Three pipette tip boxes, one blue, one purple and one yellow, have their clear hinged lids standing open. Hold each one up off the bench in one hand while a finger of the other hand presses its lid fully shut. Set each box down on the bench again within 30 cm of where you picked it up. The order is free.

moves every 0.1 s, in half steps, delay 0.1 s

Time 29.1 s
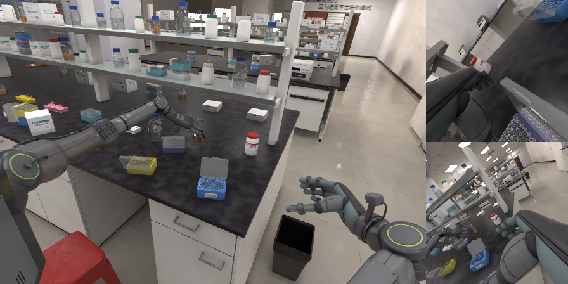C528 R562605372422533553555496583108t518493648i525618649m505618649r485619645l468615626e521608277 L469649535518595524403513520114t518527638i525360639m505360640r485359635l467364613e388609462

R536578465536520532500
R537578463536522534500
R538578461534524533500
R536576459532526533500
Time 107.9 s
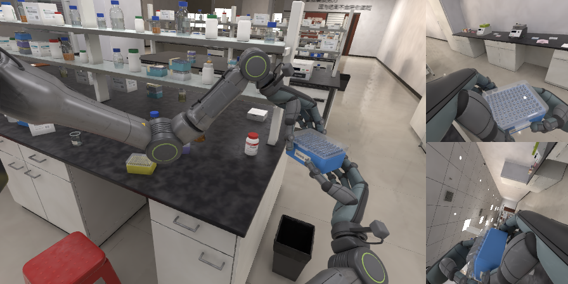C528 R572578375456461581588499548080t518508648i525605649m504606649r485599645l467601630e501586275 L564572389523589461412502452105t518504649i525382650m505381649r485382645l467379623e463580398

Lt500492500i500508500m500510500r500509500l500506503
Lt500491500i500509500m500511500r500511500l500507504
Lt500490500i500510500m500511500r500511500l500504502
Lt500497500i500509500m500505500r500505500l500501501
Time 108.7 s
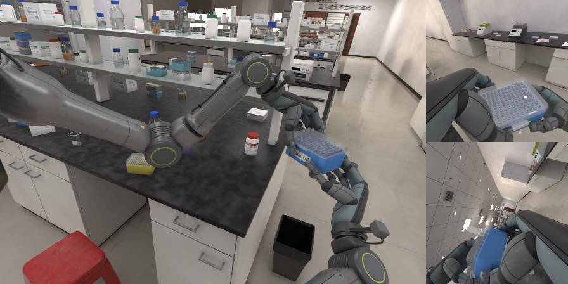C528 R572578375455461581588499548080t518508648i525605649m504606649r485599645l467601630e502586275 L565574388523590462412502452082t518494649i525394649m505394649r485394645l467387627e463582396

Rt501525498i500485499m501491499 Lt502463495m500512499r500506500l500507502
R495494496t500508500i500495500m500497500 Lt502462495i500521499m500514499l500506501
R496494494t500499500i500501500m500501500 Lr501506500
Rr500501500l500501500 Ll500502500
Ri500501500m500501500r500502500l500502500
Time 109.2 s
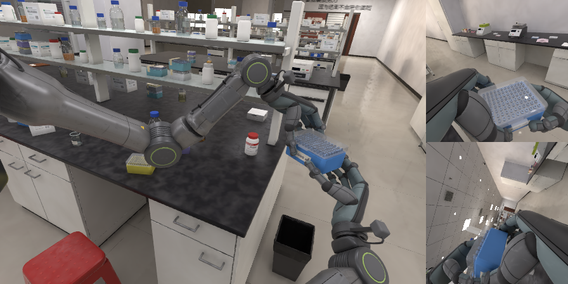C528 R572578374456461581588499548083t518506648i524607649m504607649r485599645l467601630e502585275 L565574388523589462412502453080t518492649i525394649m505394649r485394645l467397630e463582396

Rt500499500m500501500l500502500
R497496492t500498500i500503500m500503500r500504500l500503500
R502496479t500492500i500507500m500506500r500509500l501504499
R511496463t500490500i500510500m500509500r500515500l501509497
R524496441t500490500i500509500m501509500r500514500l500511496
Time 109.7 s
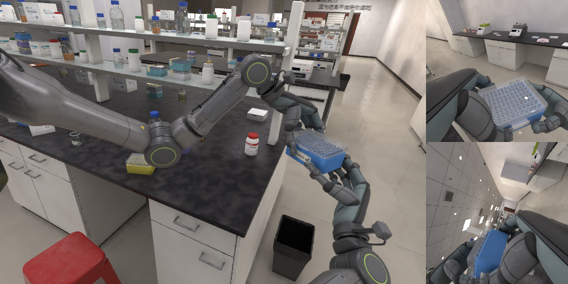C528 R573578373456461581588499548095t518500648i525612649m504612649r485607645l467607629e502586275 L565574388523589462412502452080t519492649i525394649m505394649r485394645l467398630e463582396

R533496425i500504500m501505500r500510499 L496496500
R538496414l499505498 L485498515
R538494414497500501500l500503499 L472504536
R530492426 L452516558500498500500
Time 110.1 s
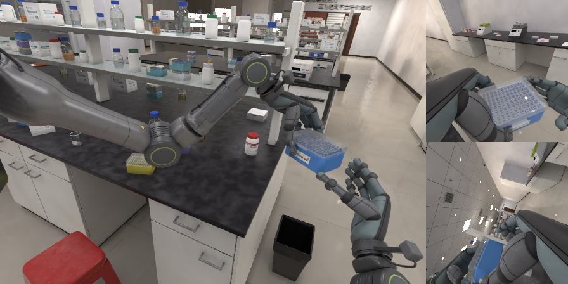C528 R579578362456461581588499548109t518492648i525618649m505618649r485619644l467617625e505586269 L564574389523590462412502452080t519492649i525394649m505394649r485394645l467398630e463582397

R522492442 L436528576498494499500
R511492463498502499500 L420544584498484499500
L410554586498472499500t500462494
L405564584500462500500
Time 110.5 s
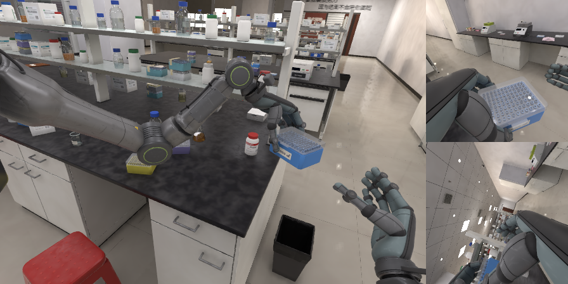C528 R583577354456462582588500547109t518492648i525618649m505618649r485620644l467617626e507586263 L554579401525589463415502448080t519492649i525394649m505394649r485394645l467398630e454586405

R495496496 L403570579500458500500
L402576574499456502500
L403580573499456502500t501464495
L404582571499456502500
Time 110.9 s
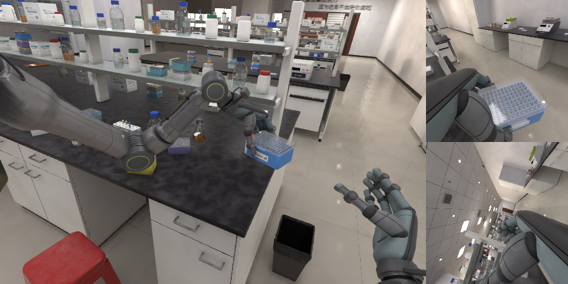C528 R584577353457463582588500547109t518492648i525618649m505618649r485620644l467617626e507586262 L540591414533589469428502430080t518492648i525394649m505394649r485394645l467398630e438597411

L405584569502458501500t500466495i499519499
L405586567502458501500t500467496m501512499r500505500
R495496496 L408588566500458500500i499518499
L409590564499458502500t500468497i500517500
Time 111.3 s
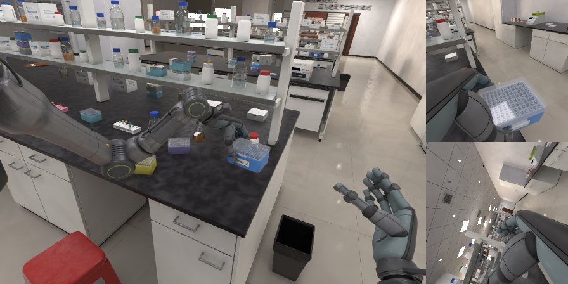C528 R583577354457463582588500547109t518492648i525618649m505618649r485620644l467617626e507586262 L525604426539589478447502416080t518492648i524395649m505395649r485394645l467398630e422607412

L411594563499458502500t500470497i500516500
L415598560500458500500m500511499
L416602556502456501500t500469497
L422608552502458501500t500467496i500517499
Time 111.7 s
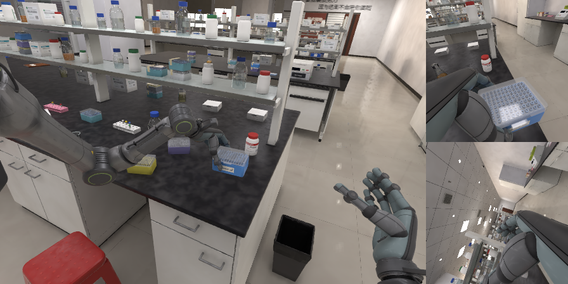C528 R583577353457463582588500547109t518492648i525618649m505618649r485620644l467617626e507586262 L512620436543589486467501406080t518493648i525395649m505395649r485394645l467398630e406614411

L429612546502462501500
L438618540502472501500
L447622534500482500500
L461616525t501468497
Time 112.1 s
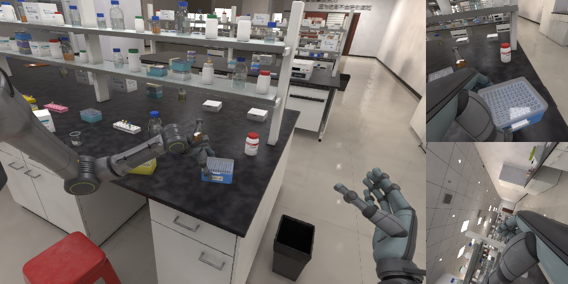C528 R583577353457463582588500547109t518492648i525618649m505618649r485620644l467617626e507586262 L501638445544589495486501401080t518492648i525395649m505394649r485394645l467398630e394620405

L471604518
L484584508t501469497i499516500m501511499
L490566503
L494550500
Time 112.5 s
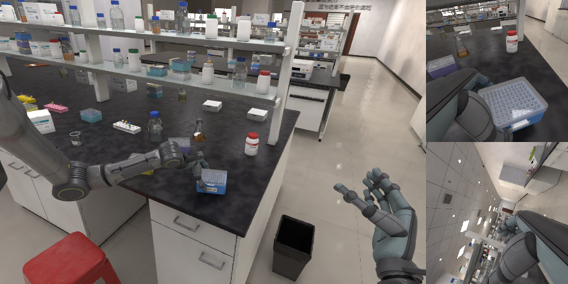C528 R583577354457463582588500547109t518492648i525618649m505618649r485620644l467617626e507586262 L497654448545589496488501401080t518493648i524395649m505395649r485394645l467398630e387623401

L496538498t501468497i500517500
L496524498t501467496i500518499m500512499
hold
Lt501466496
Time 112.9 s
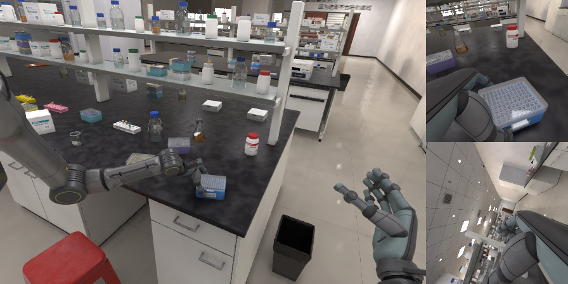C528 R583577353457463582588500547109t518492648i525618649m505618649r485620644l467617626e507586262 L496661448545589496489501401080t518493648i525395649m505395649r485394645l467398630e386624398

hold
Lt500467496
Li499517500
Lt500484499i500509500m500506499r500502500
L499498497t501500500i501500500m500501500r500500501
L499496497t500501500i500499500m500499500r500499500l500499500
L499496497r500499500
Lt499500500i500499500m500499500r500499500l500498500
Li500499500m500499500r500498500l500498500
Lt500504500i500495500m500495500r500495500l500495499
Lt500509500i500492500m500492500r500492500l500490497
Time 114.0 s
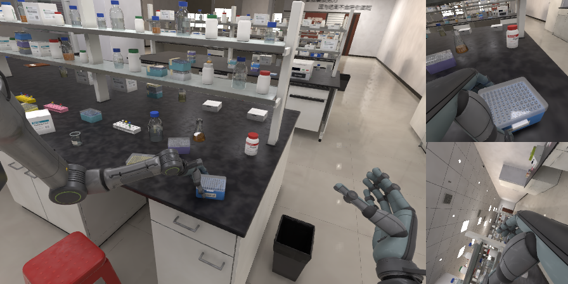C528 R583577353457463582588500547109t518492648i525618649m505618649r485620644l467617626e507586262 L496661448545589496489501401085t518496648i525392649m505392649r485392645l467395630e386624398

Lt500511500i500490500m500490500r500490500l500488495
L496482498t500511500i500492500m500490500r500490500l500489495
L492464499t500509499i500491499m500490500r500490500l499491496
L485438500t500505499i500496500m500494500
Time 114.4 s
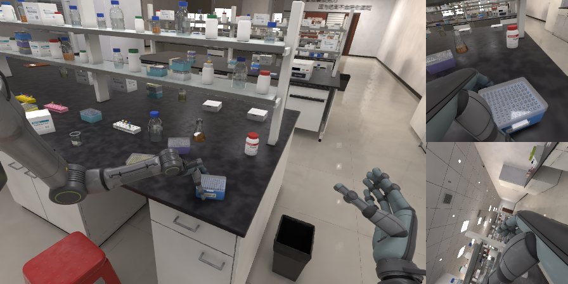C528 R583577353457463582588500547109t518492648i525618649m505618649r485620644l467617626e507586262 L496660448545589496489501401111t518509648i525380649m505380649r485380645l467381625e386624398

L478418500i500498500r500497499
L474398500l500499499
L472386499
L474386500
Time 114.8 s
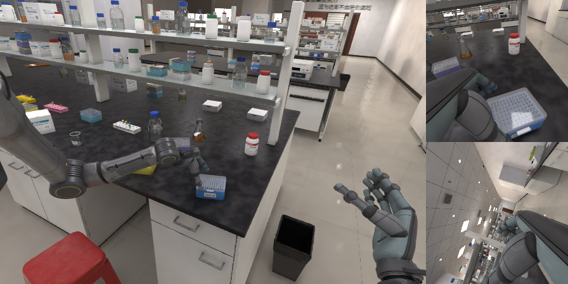C528 R583577353457462582588500547109t518492648i525618649m505618649r485620644l467617626e507586262 L493647448545589496489502401114t518512647i525378649m505376649r485375644l467380624e384622403

L477394499
L481412499
L484430498
L487454499
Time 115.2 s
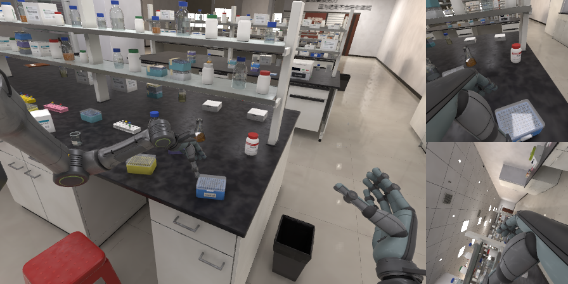C528 R583577353457463582588500547109t518492648i525618649m505618649r485620644l467617626e507586262 L489632449545589497489502401114t518512647i525379649m505376649r485375644l468381625e382617412

hold
L496488498
hold
hold
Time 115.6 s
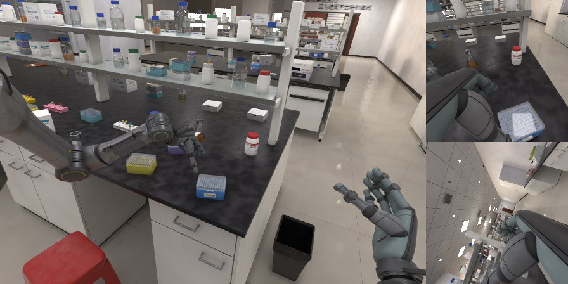C528 R583577353457463582588500547109t518492648i525618649m505618649r485620644l467617626e508586262 L488628449545589496489501401114t518512647i525379649m505376649r485375644l468381625e382615416

hold
hold
hold
hold
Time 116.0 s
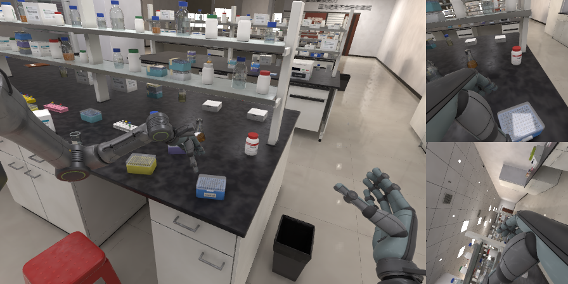C528 R583577353457463582588500547109t518492648i525618649m505618649r485620644l467617626e507586262 L488628449545589496489501401114t518512647i525379649m505376649r485375644l468381625e382615416

hold
hold
hold
hold
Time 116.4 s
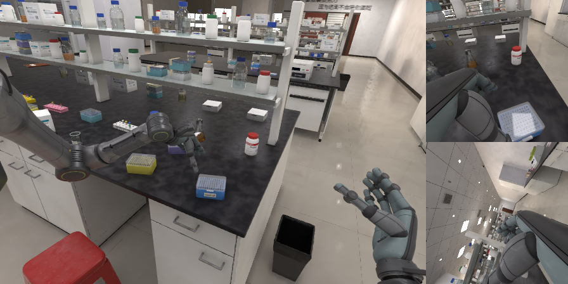C528 R583577353457463582588500547109t518492648i525618649m505618649r485620644l467617626e507586262 L488628449545589496489501401114t518512647i525379649m505376649r485375644l468381625e382615416

done
